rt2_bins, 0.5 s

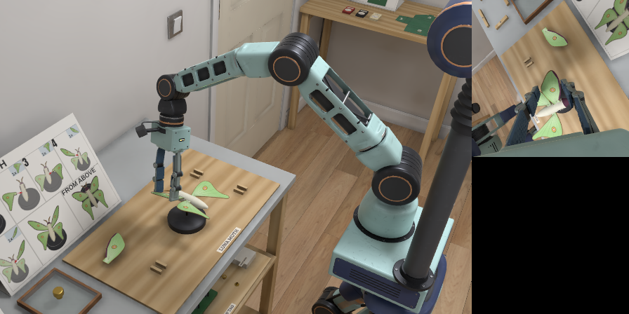R 578 151 951, -11 32 -94, 94 -27 -20, 55. Base. Camera -106 1053 1920, 37 -70 -60, -86 -50 5

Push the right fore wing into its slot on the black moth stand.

0 131 129 138 128 128 129 139 128 128 128
